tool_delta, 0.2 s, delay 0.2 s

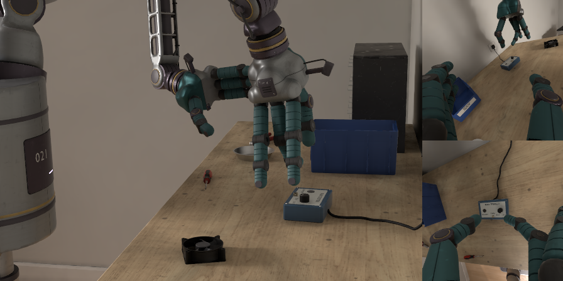R 191 372 1521, 30 93 19, -39 30 -87, 62, tips 0 -46 232, 37 165 206, 0 44 234, -37 165 206. L 65 344 1899, 61 14 -78, -74 43 -51, 202, tips 0 120 232, 37 -117 234, 0 -117 234, -37 -117 234. Camera 542, -1 23 97, 100 3 0

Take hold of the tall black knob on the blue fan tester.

R499501516483490506501t500500500i500500500m500500500r500500500 L500500500500500500500
